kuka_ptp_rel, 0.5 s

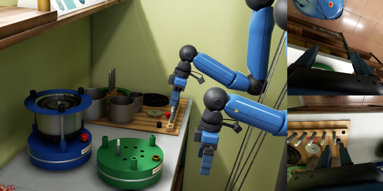R joints -3 -12 130 0 -106 1, 383 -202 130, 21 1 -98, -3 100 0, 26. L joints 6 -25 135 0 -106 -6, 281 235 100, 6 0 -100, 0 100 0, 94. Torso joints 731. Base. Camera 429 1271 719, 5 -93 -36, -100 -8 5

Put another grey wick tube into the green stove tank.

R: PTP_REL {A1 -0.17, A2 -1.22, A3 -2.42, A4 -0.12, A5 3.63, A6 0.63}
